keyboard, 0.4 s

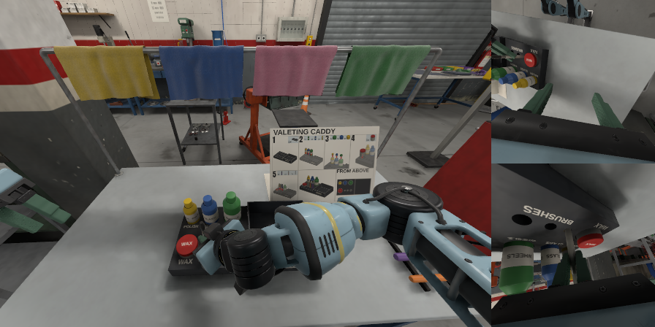R -109 433 229, -57 65 51, -67 0 -75, 12. L -426 314 200, 36 93 3, -93 36 -5, 75. Base. Camera 1336, 0 62 79, 100 0 0

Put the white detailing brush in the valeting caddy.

R> f5 x4
